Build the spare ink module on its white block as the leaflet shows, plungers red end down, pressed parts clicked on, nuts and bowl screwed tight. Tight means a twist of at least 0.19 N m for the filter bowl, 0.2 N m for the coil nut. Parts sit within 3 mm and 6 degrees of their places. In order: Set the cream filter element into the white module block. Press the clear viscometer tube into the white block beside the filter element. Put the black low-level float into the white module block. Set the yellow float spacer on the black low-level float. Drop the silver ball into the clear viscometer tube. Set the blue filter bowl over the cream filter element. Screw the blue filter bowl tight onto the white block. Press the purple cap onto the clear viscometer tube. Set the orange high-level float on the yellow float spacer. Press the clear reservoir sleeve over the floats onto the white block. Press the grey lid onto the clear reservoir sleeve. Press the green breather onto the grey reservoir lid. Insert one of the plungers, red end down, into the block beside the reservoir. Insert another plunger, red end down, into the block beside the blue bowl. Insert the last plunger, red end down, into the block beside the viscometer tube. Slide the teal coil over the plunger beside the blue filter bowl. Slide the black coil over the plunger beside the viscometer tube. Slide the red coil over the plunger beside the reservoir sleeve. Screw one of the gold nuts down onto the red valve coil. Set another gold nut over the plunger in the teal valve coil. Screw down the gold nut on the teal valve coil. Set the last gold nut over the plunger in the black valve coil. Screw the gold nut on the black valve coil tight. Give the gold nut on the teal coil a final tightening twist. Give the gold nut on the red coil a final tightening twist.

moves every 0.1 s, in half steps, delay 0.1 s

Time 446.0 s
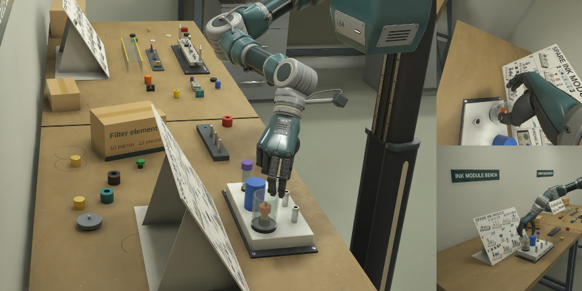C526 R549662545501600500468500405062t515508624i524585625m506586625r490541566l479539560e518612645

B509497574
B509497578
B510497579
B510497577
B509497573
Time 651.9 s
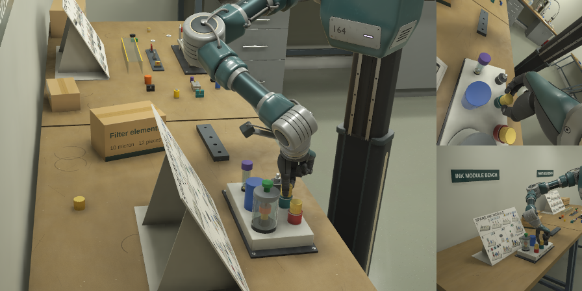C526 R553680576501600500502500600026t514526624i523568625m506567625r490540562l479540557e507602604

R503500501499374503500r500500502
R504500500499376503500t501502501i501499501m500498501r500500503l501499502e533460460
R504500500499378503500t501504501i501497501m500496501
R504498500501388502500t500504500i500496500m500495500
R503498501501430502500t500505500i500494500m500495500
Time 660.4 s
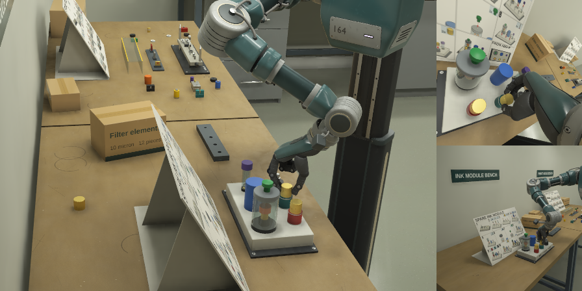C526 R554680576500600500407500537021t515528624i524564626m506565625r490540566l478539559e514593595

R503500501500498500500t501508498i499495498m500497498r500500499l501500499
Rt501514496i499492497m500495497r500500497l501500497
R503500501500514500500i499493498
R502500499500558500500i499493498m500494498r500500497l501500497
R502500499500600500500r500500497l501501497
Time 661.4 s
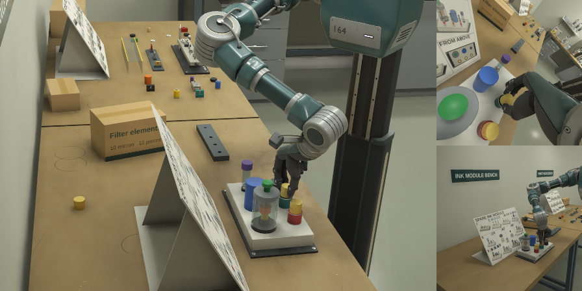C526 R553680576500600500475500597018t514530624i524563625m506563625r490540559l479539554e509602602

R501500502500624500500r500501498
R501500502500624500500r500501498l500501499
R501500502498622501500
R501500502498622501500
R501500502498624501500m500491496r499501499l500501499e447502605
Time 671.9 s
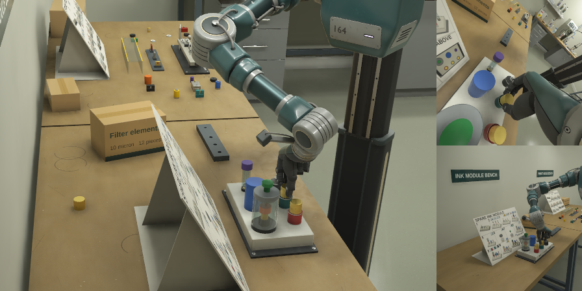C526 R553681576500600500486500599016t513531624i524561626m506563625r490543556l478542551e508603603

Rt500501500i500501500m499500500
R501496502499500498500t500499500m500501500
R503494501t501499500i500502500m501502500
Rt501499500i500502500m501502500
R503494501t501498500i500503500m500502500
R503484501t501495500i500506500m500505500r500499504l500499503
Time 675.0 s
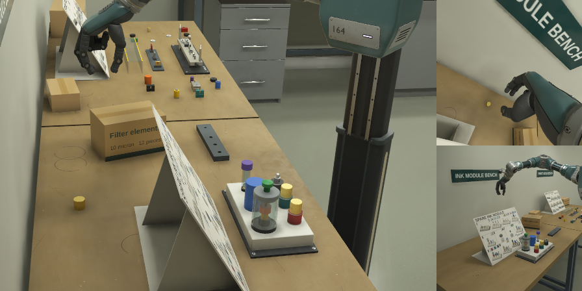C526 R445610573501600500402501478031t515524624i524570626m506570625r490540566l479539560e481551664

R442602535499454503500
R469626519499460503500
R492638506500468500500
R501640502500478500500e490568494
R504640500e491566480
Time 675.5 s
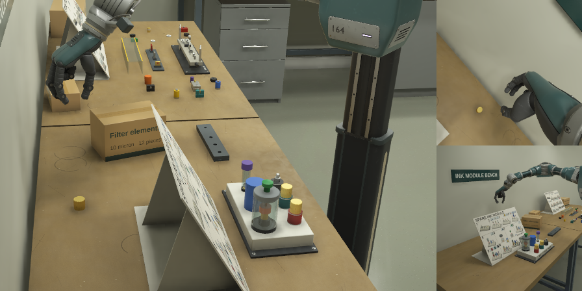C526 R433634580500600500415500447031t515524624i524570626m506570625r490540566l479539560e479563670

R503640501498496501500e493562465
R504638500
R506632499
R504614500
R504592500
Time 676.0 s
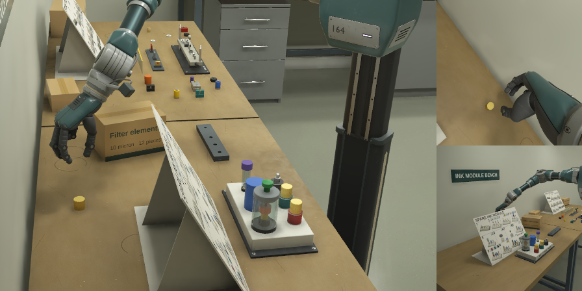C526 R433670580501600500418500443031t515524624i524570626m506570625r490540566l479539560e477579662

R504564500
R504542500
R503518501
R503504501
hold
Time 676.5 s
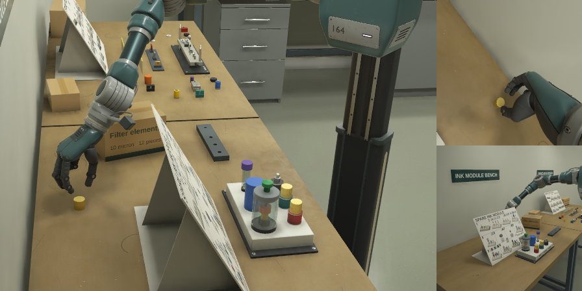C526 R433686579500600499418500443031t515524624i524570626m506570625r490540566l479539560e478588657

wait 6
R505510502
R505524502
R505538502
R504540503t500503500i500496500m500497500
R504534503t500505500i500494500m500495500
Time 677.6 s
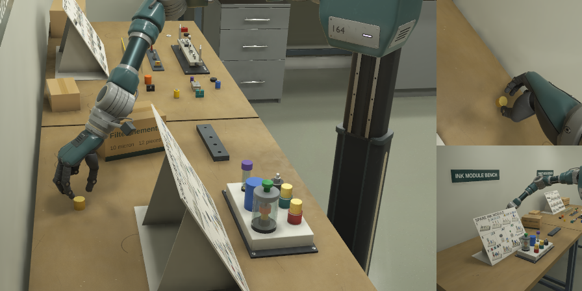C526 R433690580500600499418500443031t515524624i524570626m506570625r490540566l479539560e479591655

R503522501i500494500m500495500
R503508501t500504500i500494499m500495500
Rt500504500i500498499m500495500
Rt501503499i499497499m500499499
Rt501510497i499495499m500497498r500501498l500500498
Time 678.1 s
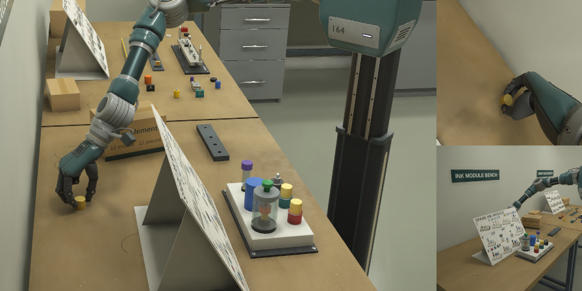C526 R433696580500600499418500443021t515528625i524564625m506564626r490540566l479539560e480594653

Rt502515495i499492498m500495497r500500497
Rt501514496l501500497
Rt501514496i499491497m500493497r500500497
R503484501r500500497l501500498
R504466500t501514496r500500497l500500498
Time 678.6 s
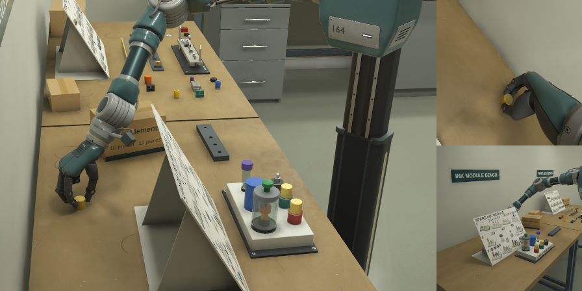C526 R433696580500600499418500443019t515530624i524563625m506564625r490540563l479539557e480594653

R504438500t501515496m499493498r500500497l500500498e490460512
R504416503l500500498
R503388501t501516496r500501497l500501498
R505372502l500501498
R504360500
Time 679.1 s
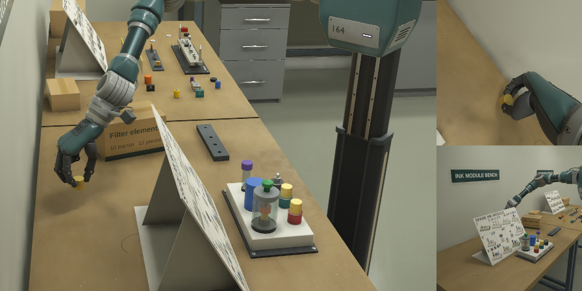C526 R433676580500600499418499443018t515530624i525562625m506564625r491540558l479540553e478580662

R504360500500502500500
R504358500500510500500m500492497r499501499l500501499e503440528
R506358499502520499500
R512356496502530499500
R521362493500540500500r500502499
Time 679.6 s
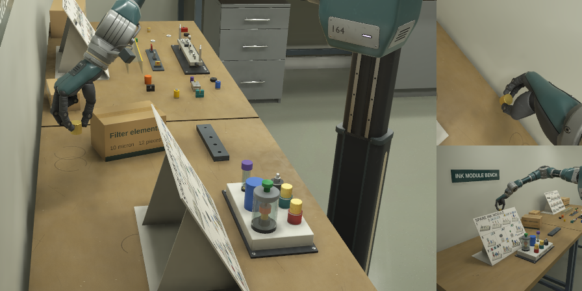C526 R434640580500600499413500451018t515530624i525562625m506564625r490541556l478541552e479565669

R549378485500548500500
R580402476500552500500
R610452469502556499500e509456432
R629498470502560499500
R638522483503564501500
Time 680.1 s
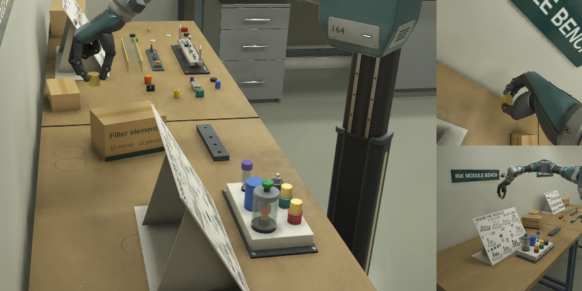C526 R448617576500600499401500488018t515530624i525562625m506564625r490543556l478542551e480556662

R641526498501564502500
R644522512500566500500
R645520521500566500500e521490421
R643516526502566499500e537460420
R641516532502566499500e540460422
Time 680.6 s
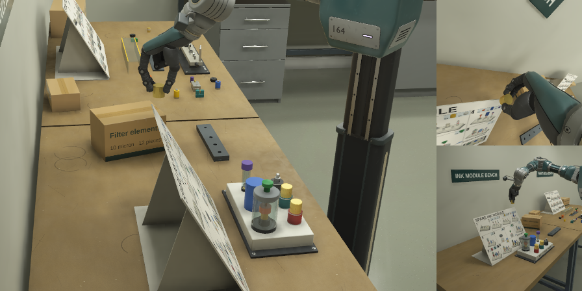C526 R483622576499600499410499543018t515530624i525562625m506564625r490543556l478542551e484552642

R642514533502566499500e542464430
R641516536502564499500e540478434
R640518534500562500500e535492438
R639524535499560498500e529508444
R635542533501556497500
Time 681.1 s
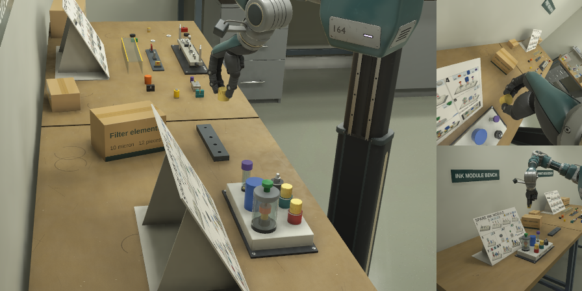C526 R518625585498600501446498584018t515530624i525562625m506564625r490543556l478542551e494544624

R625562531501552497500
R603586524501548497500e512570446
R581606520501542497500
R554614512501528497500
R531610506500514500500e501590472
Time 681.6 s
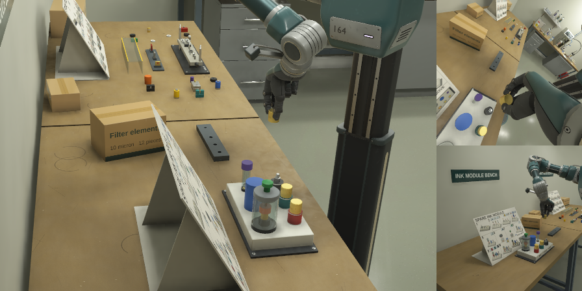C526 R546643592499600502486498599018t515530624i525562625m506564625r490543556l478542551e499556610

R515596503e495594487
R508584502
R504568500
R504554500
R503536501e490550512
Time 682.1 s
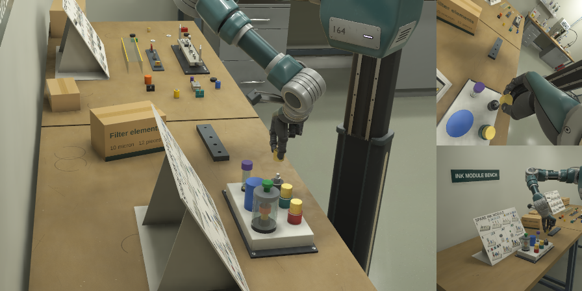C526 R549668593499600502492498600018t515530624i525562625m506564625r490543556l478542551e501577605

R503524501e492542511
R501512502
R503504501
hold
hold
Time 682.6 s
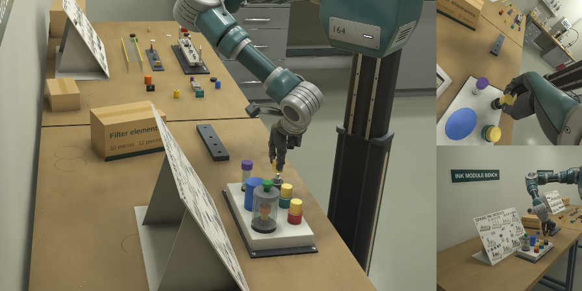C526 R549672593499600502492498600018t515530624i525562625m506564625r490543556l478542551e500583606

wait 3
R503502501
R504506500499500498500
R504510500
R504510500
R503510501
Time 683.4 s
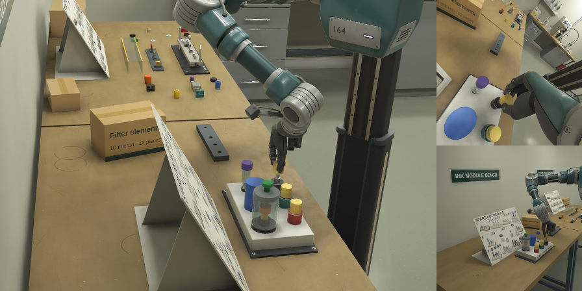C526 R550674593500600501492499600018t515530624i525562625m506564625r490543556l478542551e500584606

R503508501
R503508501
R503508501
R503510501
R503510501
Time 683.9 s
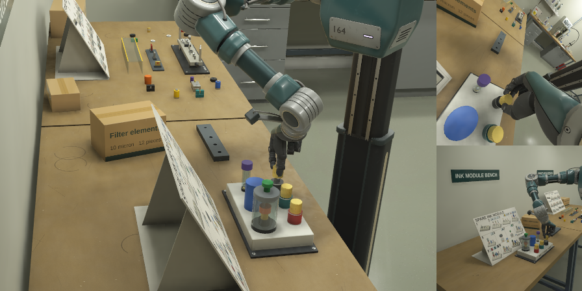C526 R550676593500600501492499600018t515530624i525562625m506564625r490543556l478542551e500585606

R503508501
R503508501e497514506
R503510501e496520509
R503510501e498524508
R503498501e500500500
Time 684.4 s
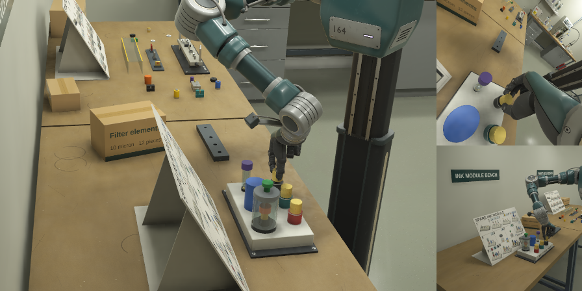C526 R550679593500600502492498600018t515530624i525562625m506563625r490543556l478542551e500588606

Re499490498
hold
Rt501516495i498492498
hold
hold
R504500500498542501500t501518494i498491498
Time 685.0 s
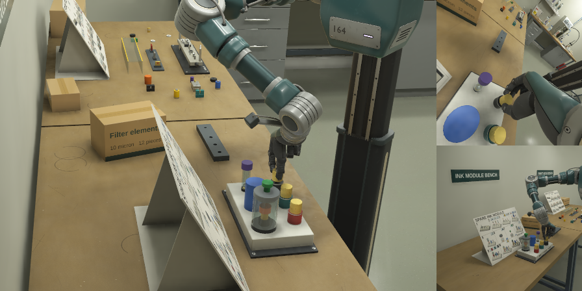C526 R550678593500600501492499600018t515530624i524562625m506563625r490543556l478542551e500588606

R504500500496584500500t502519493i498491497m500491496
R503500501496606500500i497489496
R503500501497606499500t501518494
R504498498499606498500
R504498498499606498500i499490498e455498590
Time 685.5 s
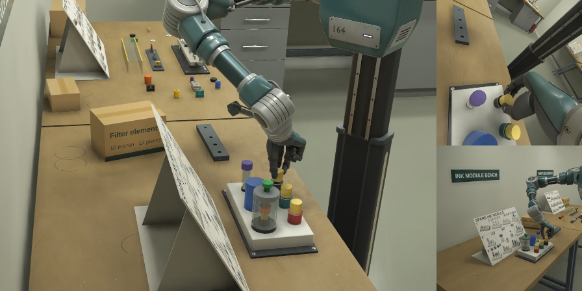C526 R550678593500600500555501583018t515530624i523562625m506563625r490543556l478542551e490590620

R502500499499606498500
R502500499500606500500
R503500501498606501500
R502500499498604501500t501514495i498492497m500494497
R502500499497592499500t500505499i499497499m500498499
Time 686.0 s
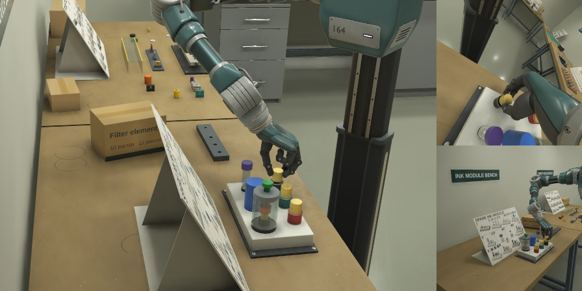C526 R550678593499600500600501495018t514530624i524562626m506563625r490543556l478542551e480588646

R502500499499576498500t500499500i500501500m500501500e491504559
R504500500499564498500t500499500i500501500m500501500e497534567
R502502499500520500500t500498500i500502500m500502500
R502504499499468503500t500498500i500502500m500502500e501498481
R503504496499436503500i500503500m500502500e506514469
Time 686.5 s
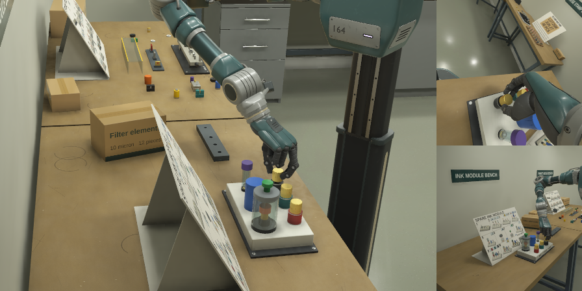C526 R550679593501600500586499448022t514528624i525565626m506566625r490543556l478542551e479591656

R504504498501420502500e511540474
R504502503502400499500m500500499
R504498503500384500500i499502499m500499500r500499502l500499503
R505498497500376500500t501500500m500500501r500498506
R505498497501374502500i499501500m500501501r500499505l501497504
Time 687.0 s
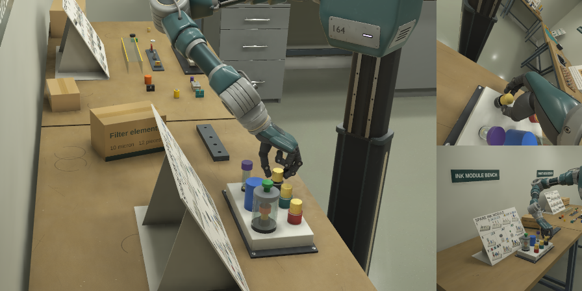C526 R550679593500600499598500522026t514526624i524568626m506567624r490543556l478541552e482596642

R504498498501374502500r500499503l501499505
R502500499499376503500i500499500r500498503
R502500499499376503500r500498503
R503500501500376504500t500499500r500499503l500500502
R503500501500376504500
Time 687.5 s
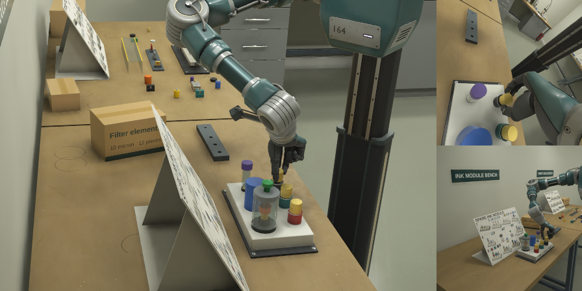C526 R550679593501600500514500599027t515526624i524568625m506568625r490539564l479540558e497595612

R502500499499376503500e554472431
R502500499499376503500r500501501
R503500501499376503500r500501501e538482460
R503500501499376503500e529490473
R504500503501376502500t500504500i500495500m500495500e514498488
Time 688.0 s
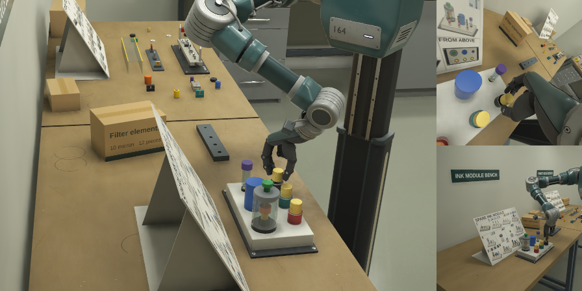C526 R550679592500600500424500565028t515525624i524568625m506568625r490540565l479539559e506590600

R503500501501378502500e496504505
R504500503501400502500t500504500i500495500m500495500e481514519
R504500500498446501500t500504501i500499500m500500499
R504500500t500505499i500497499m500497499
Rt501512496i499493497m500494497r500500497l500500498
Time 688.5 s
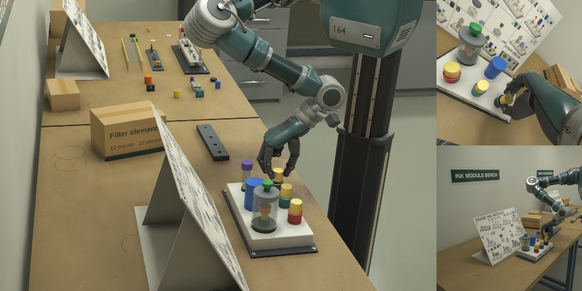C526 R550679593500600500402500481021t515529625i524564626m506564626r490540566l479539560e506591601

R504500500500500500500t502519493i498489496m500489496l501500497
Ri498490497r500500497
Ri498490497r500500497l501501497
R504498498500524500500r500500497
R504498498500568500500r500500497l500500498
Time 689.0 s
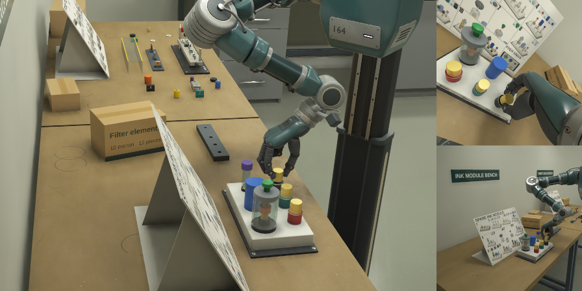C526 R550679593500600500402500480018t515531624i524563625m506564625r490540562l479540556e506591601

R502500499499606498500m499489496r500500497l500500498
R502500499499622498500
R502498499500626500500t503517494r500501498l500501498e483538532
R503500501500626500500e481508524
R503500501499624498500e474486523
